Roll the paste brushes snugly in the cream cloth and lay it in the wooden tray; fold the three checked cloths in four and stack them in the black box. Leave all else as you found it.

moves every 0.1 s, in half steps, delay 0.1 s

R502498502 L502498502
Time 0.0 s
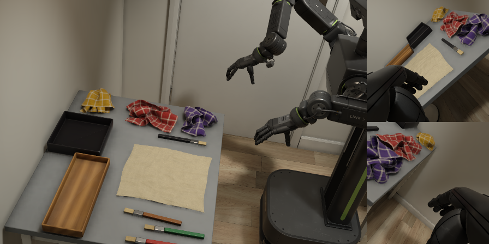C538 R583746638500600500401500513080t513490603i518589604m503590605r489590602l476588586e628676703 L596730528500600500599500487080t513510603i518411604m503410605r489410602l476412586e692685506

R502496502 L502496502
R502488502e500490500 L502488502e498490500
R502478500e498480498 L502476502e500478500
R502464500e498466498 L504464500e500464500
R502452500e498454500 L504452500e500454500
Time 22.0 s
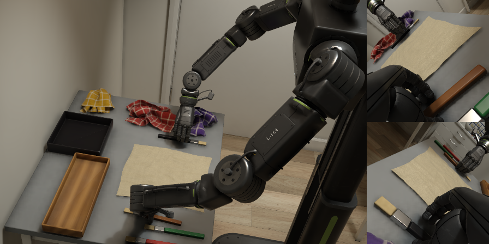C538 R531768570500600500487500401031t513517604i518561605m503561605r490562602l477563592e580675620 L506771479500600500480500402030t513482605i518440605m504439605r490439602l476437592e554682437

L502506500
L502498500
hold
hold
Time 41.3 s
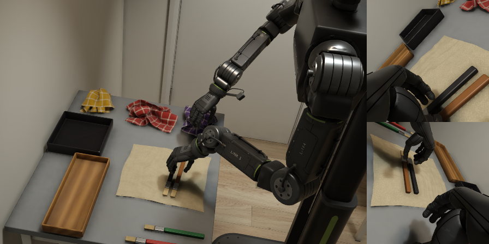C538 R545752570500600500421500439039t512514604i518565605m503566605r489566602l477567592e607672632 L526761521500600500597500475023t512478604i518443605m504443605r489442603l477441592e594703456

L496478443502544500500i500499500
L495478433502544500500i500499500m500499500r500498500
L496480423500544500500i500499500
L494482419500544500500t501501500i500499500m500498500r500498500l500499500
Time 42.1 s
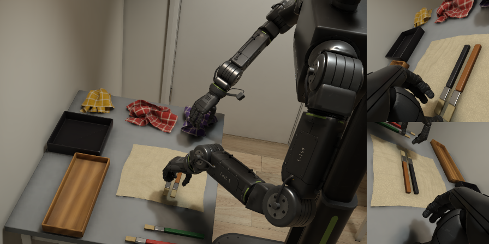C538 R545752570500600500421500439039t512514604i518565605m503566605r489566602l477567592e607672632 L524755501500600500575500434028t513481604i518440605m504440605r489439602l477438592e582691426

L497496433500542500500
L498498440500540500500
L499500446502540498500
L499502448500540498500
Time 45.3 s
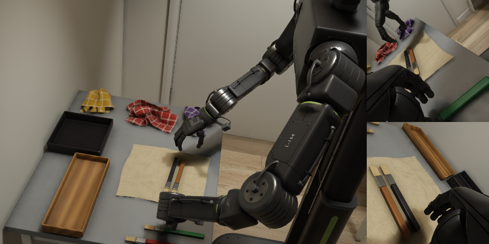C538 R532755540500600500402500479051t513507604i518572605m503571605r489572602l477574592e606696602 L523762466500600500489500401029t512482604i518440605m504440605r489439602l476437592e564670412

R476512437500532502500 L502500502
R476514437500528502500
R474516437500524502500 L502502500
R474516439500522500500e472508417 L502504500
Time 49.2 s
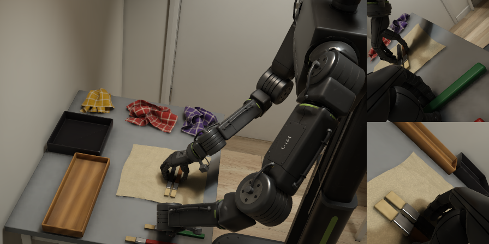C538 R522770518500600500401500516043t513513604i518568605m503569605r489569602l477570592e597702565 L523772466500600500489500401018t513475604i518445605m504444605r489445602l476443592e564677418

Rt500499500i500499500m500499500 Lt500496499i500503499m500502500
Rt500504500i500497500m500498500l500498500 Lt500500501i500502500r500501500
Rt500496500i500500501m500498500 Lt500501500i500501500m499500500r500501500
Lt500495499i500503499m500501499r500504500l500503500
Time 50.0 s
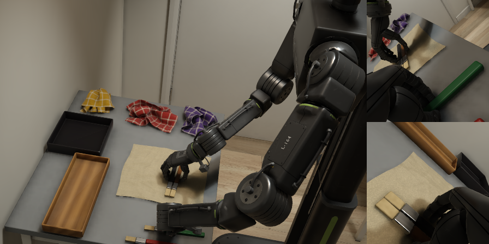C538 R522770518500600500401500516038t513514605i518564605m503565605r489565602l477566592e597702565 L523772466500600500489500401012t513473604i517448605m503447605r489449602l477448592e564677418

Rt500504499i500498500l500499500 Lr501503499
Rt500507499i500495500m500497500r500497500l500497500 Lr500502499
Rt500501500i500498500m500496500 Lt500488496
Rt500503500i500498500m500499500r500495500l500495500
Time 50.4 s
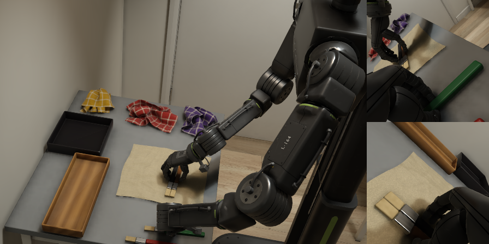C538 R522770518500600500401500516031t513519604i518562605m503563605r489563602l477564592e597702565 L523772466500600500489500401012t513473604i518448605m503448604r490449602l477451592e564677418

Rt501508499i500495499m500499500
Rt501513497i500493498m500499499
Rt500499500i500499500m500498500r500502500l500502500
Ri500499500
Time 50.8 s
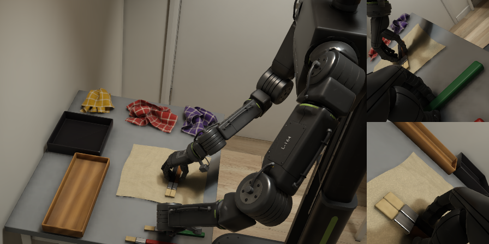C538 R522770518500600500401500516028t513521604i518561605m503562605r489559602l477560592e597702565 L523772466500600500489500401012t513473604i518448605m503448604r489449602l477451592e564677418

hold
Rt500499501
hold
Rm500499500
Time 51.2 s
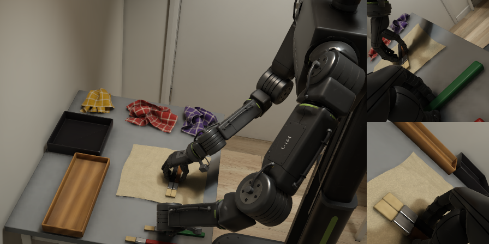C538 R522770518500600500401500516031t513517605i518561605m503561605r489561602l477562592e597702565 L523772466500600500489500401012t513473604i518448605m503448604r489449602l477451592e564677418

Rt500501500i500498500
hold
Rt500502499
hold
Rt500500499i500501500m501501500r500502500l500502500 L502496502
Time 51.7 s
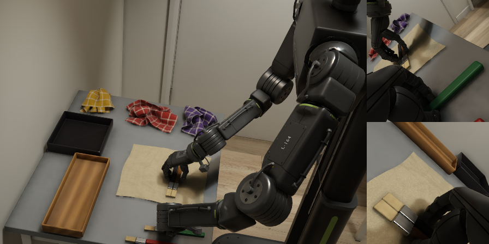C538 R522770518500600500401500516030t513517605i518560605m503560605r489561602l477562592e597702565 L523772466500600500489500401012t513473604i518448605m503448604r489449602l477451592e564677418

L502494502
Rt500498500i500504500m500504500r500503500l500504500 L502488502
L502484500
R502494502 L502478500
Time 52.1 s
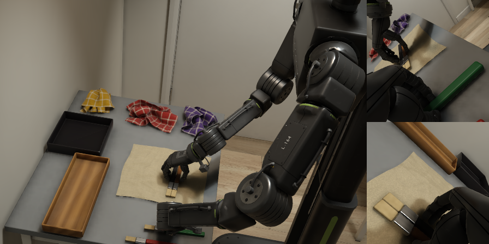C538 R522770518500600500401500516034t513516604i518563606m504563605r489564603l477565592e597702565 L523771467500600500489500401012t513473604i518448605m503448604r489449602l477451592e564676418

R502488502 L504470502500498500500
R504480504 L504460504500494500500e499470474
R504470504 L503450506500492500500
R504462504 L503446506500490500500
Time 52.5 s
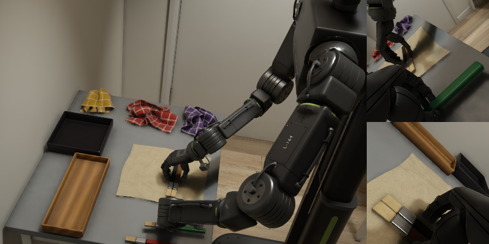C538 R522768518500600500401500516036t512515604i518564606m503564605r489564603l477566592e598702566 L523766467500600500490500400012t513473604i518448605m503448604r489449602l477451592e564674415

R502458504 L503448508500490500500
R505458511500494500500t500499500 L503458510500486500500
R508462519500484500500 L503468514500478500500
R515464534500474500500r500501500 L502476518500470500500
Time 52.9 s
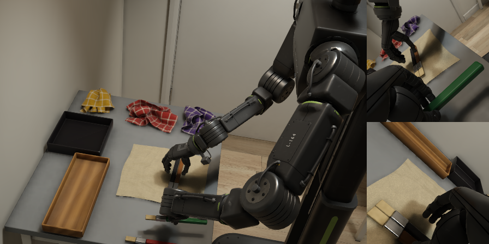C538 R522762519500600500401500515037t512515604i518564606m503565605r489564603l477566592e599703568 L523759468500600500497500400012t513473604i518448605m503448604r489449602l477451592e564668410

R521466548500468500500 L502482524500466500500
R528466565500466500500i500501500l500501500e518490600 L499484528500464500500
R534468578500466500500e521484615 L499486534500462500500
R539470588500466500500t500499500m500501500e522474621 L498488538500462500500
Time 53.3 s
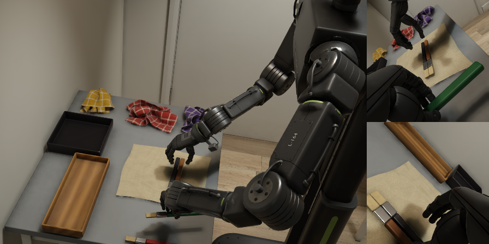C538 R525757527500600500400500498038t512514604i518565606m503565605r489565602l477567592e602702579 L523756471500600499515499401012t513473604i518448605m503448604r489449602l477451592e565666408

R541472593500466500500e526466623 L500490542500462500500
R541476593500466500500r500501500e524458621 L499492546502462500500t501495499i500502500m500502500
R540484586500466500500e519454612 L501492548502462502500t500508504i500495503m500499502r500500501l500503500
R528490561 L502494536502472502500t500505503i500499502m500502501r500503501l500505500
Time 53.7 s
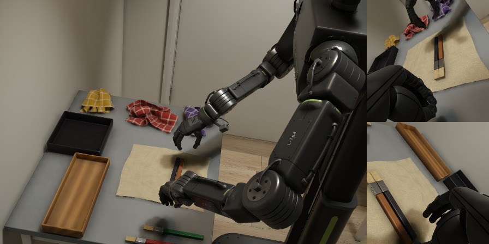C538 R531753539500600500402500482039t512514604i518565606m503565605r489565602l477567592e605698598 L522755476501600499532499405000t513463601i517454603m503450604r490451601l477451592e565666409

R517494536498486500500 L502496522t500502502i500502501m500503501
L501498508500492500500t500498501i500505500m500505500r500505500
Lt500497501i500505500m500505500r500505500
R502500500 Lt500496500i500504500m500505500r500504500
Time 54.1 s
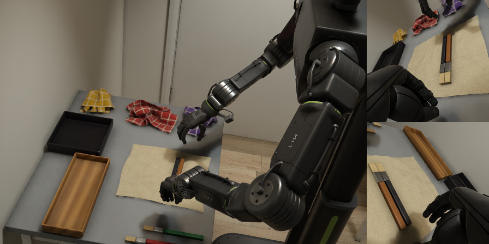C538 R534752547500600499404500472039t512514604i518565606m503565605r489566602l477567592e607693608 L522754481500600500544500410000t513467604i517455606m503454605r489455602l476456592e567669410

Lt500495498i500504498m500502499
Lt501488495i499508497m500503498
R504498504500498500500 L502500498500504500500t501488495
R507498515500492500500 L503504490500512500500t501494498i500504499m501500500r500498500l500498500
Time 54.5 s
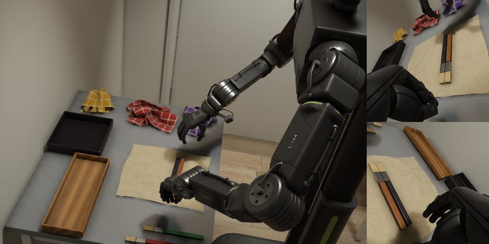C538 R534752547500600499404500472039t512514604i518565606m503565605r489566602l477567592e607693608 L522754481500600500544500410000t512464604i518457605m503457604r489458602l477456592e567669410

R512498525500484500500 L502508482500520500500t501502500i500499499m500496501r500495500l500496500
R515500534500480500500 L502512476500526500500t501508501i500491501m500493501r500493500l500494500
R516500538500478500500 L503514474500530500500t500505501i500496500m500496501r500496500
R516500540500476500500 L503514472500532500500t500508501i500493500m500494501r500494500l500495500
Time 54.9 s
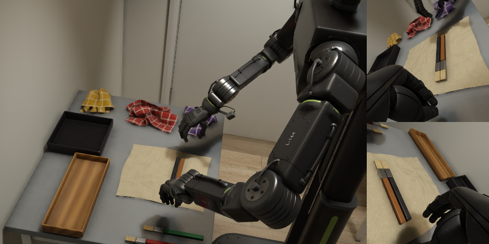C538 R535752551500600500407500464039t512514604i518565606m503565605r489566602l477567592e607691612 L522756478501600500534500406003t513468604i517452606m503453605r490452602l477452592e564667410

R516500538500476500500 L503514472500532500500t500504500i500498499m500497500r500497500l500496500
R516498538500476500500 L503512474500532502500t500506500i500495500m500494500r500494500l500494500
R516498538500476500500 L503512474500532502500t500502500i500498500m500498500r500498500l500497500
R516498538500476500500 L503512474502532500500t500505500i500495500m500495500r500495500l500494500
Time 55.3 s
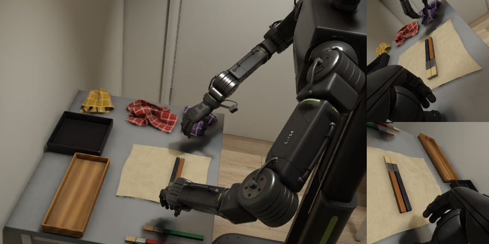C538 R538752557500600500412500452039t512514604i518565606m503565605r489566602l477567592e607685620 L523758474500600500518499402014t512474605i517447606m504447605r489447602l476446592e563666410

R516500538500476500500 L503514474502532500500t500503500i500498500m500498500r500498500l500497500
R516500538500476500500 L503514474502532500500t500506500i500495500m500495500r500495500l500495500
R516500538500478500500 L503514472500532500500t500502500i500498500m500498500r500498500l500498500
R516498538500478500500 L503514472500530500500t500505500i500494500m500495500r500495500l500495500
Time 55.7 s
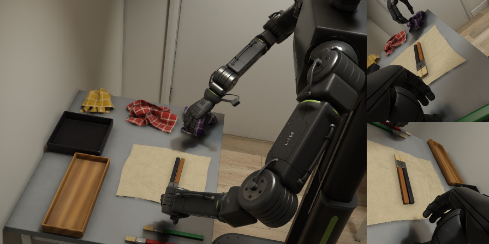C538 R540752562500600500419500441039t512514604i518565606m503565605r489566602l477567592e605679626 L523761470500600500500500400023t512479605i517443605m503443606r489442602l476441592e563668411

R515500536500480500500 L503512474500528500500i500496500m500496500r500496500
R510498525500486500500 L502508484500520502500
hold
R504498504500496500500
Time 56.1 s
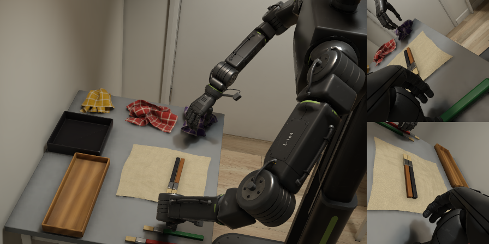C538 R542752567500600500425500434039t512513604i518565606m503565605r489566602l477567592e604673631 L523763466500600500487500401030t512482605i518439605m503439606r489438602l476437592e563670413

L502500498
hold
hold
L500508498502502498500r500501500
L500518498t500499500i500501500m500501500l501501500
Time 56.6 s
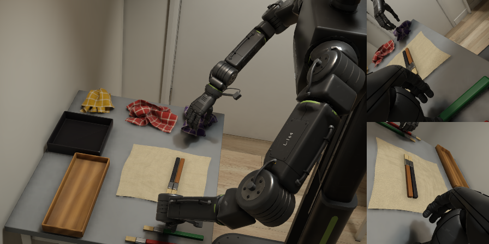C538 R542752568500600500426500432039t512513604i518565606m503565605r489566602l477567592e604672631 L523763466499600500485500401031t512482605i518439605m503439606r489438602l476437592e563670413

R502500500 L500526498504504498500
L500528498506504499500t501498500r500501500
L500524498506504501500t500499500i500501500m500501500
L500520498506504501500
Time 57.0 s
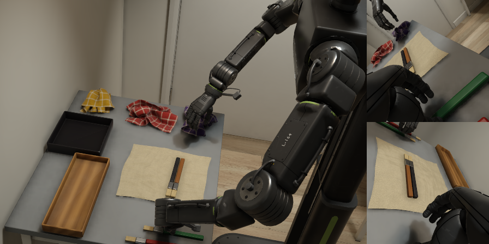C538 R542752568500600500426500432039t512513604i518565606m503565605r489566602l477567592e604672631 L523766465501600502484502401029t512482605i517440605m503439606r489439602l477437592e563673415

L500518498504502500500
L500516500
L500512500
L502510500
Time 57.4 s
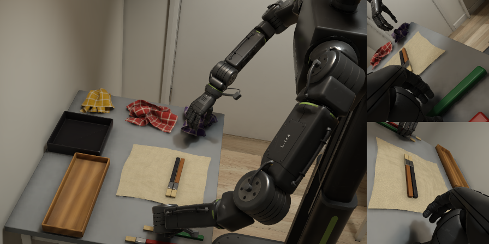C538 R542752568500600500426500432039t512513604i518565606m503565605r489566602l477567592e604672631 L522770465501600505482505402028t512481605i517440605m503440606r489440602l477437592e563676418

L502510500
L502508500
L502506500
hold
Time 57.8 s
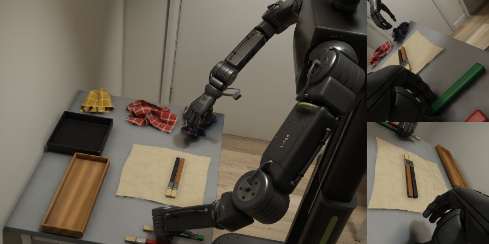C538 R542752568500600500426500432039t512513604i518565606m503565605r489566602l477567592e604672631 L522771465501600505482505402028t512481605i517440605m503440606r489440602l477437592e563677420

hold
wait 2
Lt500495500i500506500m500506500r500505500l500503500
hold
Lt500495500i500506500m500506500r500505500l500504500
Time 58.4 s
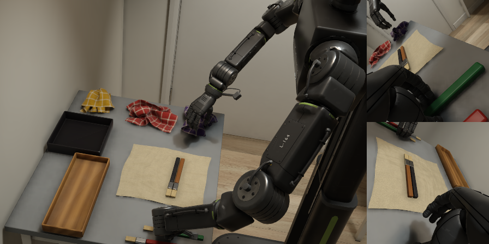C538 R542752568500600500426500432039t512513604i518565606m503565605r489566602l477567592e604672631 L522772465501600505482505402024t512480605i517443606m503443606r489442602l477439592e563677420

L502502500t500494500i500506500m500506500r500505500l500504500
Lt500494500i500506500m500506500r500505500l500505500
Lt500494500i500506500m500506500r500505500l500505500
Lt500498499i500501499m500506499r500505500l500506500
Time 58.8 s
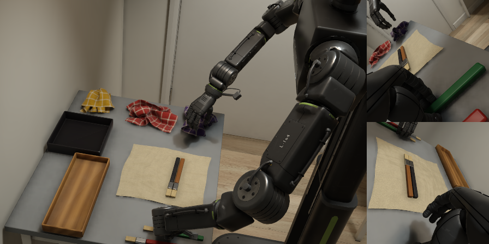C538 R542752568500600500426500432039t512513604i518565606m503565605r489566602l477567592e604672631 L522772465501600505482505402015t512477605i518449606m503450606r489448602l477443592e563677420

Lt501493498i500503499m500501499r500508500l500509500
Lt501488497i500505498m500501498l500508500
Lt501485496i500506498m500502498r500502499
Lr501503499
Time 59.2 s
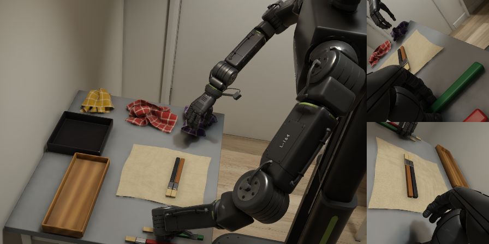C538 R542752568500600500426500432039t512513604i518565606m503565605r489566602l477567592e604672631 L522772465501600505482505402013t513477605i518451605m503452605r489454603l477454592e563677420

Lt501486496
Lr500503499
hold
Li499506498r500504498
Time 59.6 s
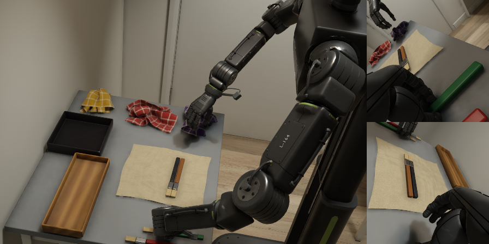C538 R542752568500600500426500432039t512513604i518565606m503565605r489566602l477567592e604672631 L522772465501600505482505402012t513476605i518451605m503452605r489453603l477455592e563677420

hold
hold
hold
L502496500
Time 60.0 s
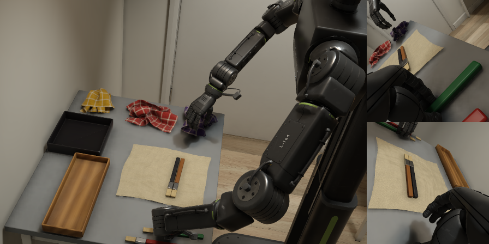C538 R542752568500600500426500432039t512513604i518565606m503565605r489566602l477567592e604672631 L522772465501600505482505402012t513476605i517451605m503452605r489454603l477455592e563677420

L502490500
L502482500
L502478500t499487497i500507498m500502500r501502499e495484485
L502478500e495482485
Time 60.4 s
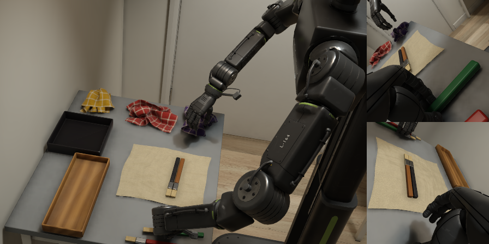C538 R542752568500600500426500432039t512513604i518565606m503565605r489566602l477567592e604672631 L522770465501600505482505402012t513476605i517450606m503452605r489454602l477455592e563676419

L502478500
L502478498
L502478500
hold
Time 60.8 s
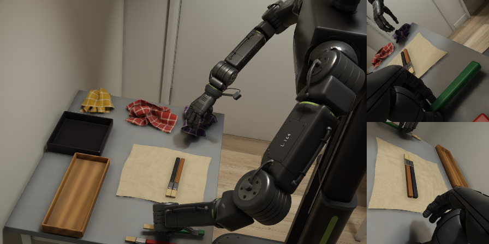C538 R542752568500600500426500432039t512513604i518565606m503565605r489566602l477567592e604672631 L522767465501600505482505402012t513475605i517450606m503451606r489454603l477455592e562674416

hold
L502496500t498488496
hold
hold
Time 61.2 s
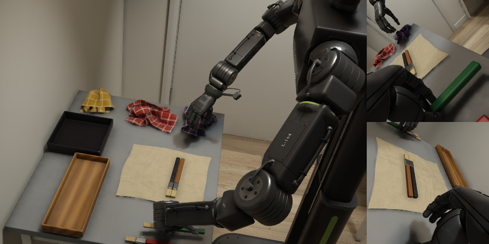C538 R542752568500600500426500432039t512513604i518565606m503565605r489566602l477567592e604672631 L522766465501600505482505402012t513475605i517450606m503451606r489454603l477455592e562673415

hold
hold
L502500498
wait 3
L501490508500490500500
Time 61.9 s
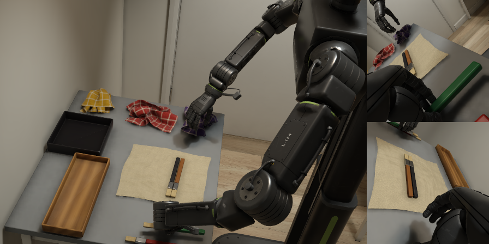C538 R542752568500600500426500432039t512513604i518565606m503565605r489566602l477567592e604672631 L522766465501600505482505402012t513476605i517450606m503451606r489454603l477455592e562673415

L502480518500478500500
L503474526500468500500
L503472532500466500500
L502474536502464500500
